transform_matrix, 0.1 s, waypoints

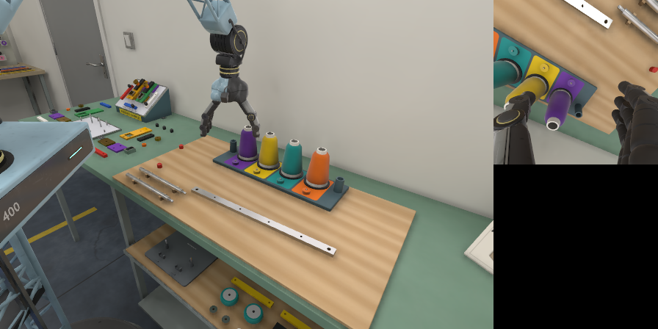R 509 465 163, 0 3 -100, -98 20 0, 148, tips 0 -87 176, 30 85 178, 0 84 179, -30 85 179. Base. Camera 531 -416 526, 3 87 -49, 100 -3 2
matrix: -0.201 -0.980 0.004 0.509 -0.979 0.201 0.034 0.465 -0.034 0.003 -0.999 0.163; gripper: 0.148; thumb: 0.000 -0.087 0.176; index: 0.030 0.085 0.178; middle: 0.000 0.084 0.179; ring: -0.030 0.085 0.179
base: 0.000 0.000 0.000

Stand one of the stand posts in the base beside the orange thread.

matrix: -0.019 -1.000 -0.003 0.467 -0.999 0.019 0.034 0.438 -0.034 0.003 -0.999 0.152; gripper: 0.130; thumb: 0.000 -0.077 0.176; index: 0.030 0.075 0.178; middle: 0.000 0.074 0.179; ring: -0.030 0.075 0.179
base: 0.000 0.000 0.001
